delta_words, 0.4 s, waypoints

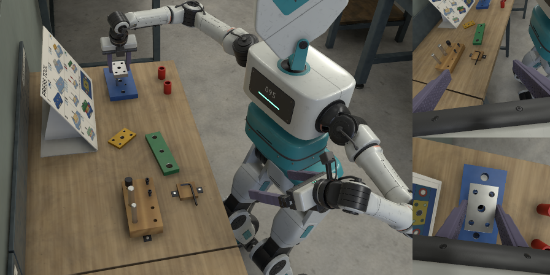R -277 1135 1622, -8 95 29, 96 0 28, 56. L 232 939 856, -53 57 63, 80 7 60, 128. Base. Camera 1220, 4 68 74, 100 -6 0

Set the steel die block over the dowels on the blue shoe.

R down 3 tipaway 0 close 10 L right 0 B500500500
